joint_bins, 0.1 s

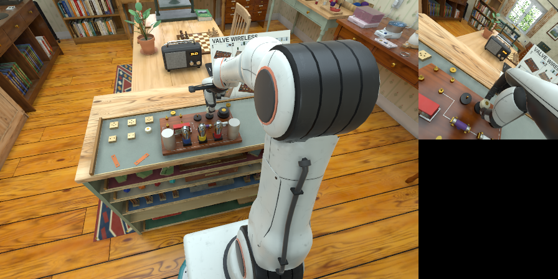R joints 5 11 113 4 22 -18, 662 -15 85, 0 1 -100, 100 0 0, 10, tips 22 45 176, 22 89 178, 9 64 89, -14 61 79, -31 59 72. Torso joints 461. Base. Camera 16 139 673, 62 -14 -77, -23 -97 0

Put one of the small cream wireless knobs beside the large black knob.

128 128 128 128 128 128 0 128 128 128 128 128 128 128 128 128 128 128 128 128 128 128 128 128 128 128
